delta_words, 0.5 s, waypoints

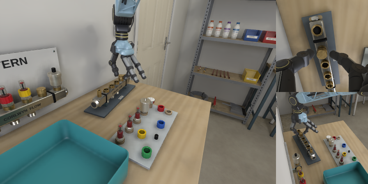R -70 274 735, 0 100 0, 82 0 -57, 38, tips 0 -32 176, 30 124 158, 0 29 178, -30 121 160. Camera 378, 3 45 89, 100 -7 0

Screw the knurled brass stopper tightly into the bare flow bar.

R up 2 ccw 37 open 1t500500500i500500500m500501500r500504497
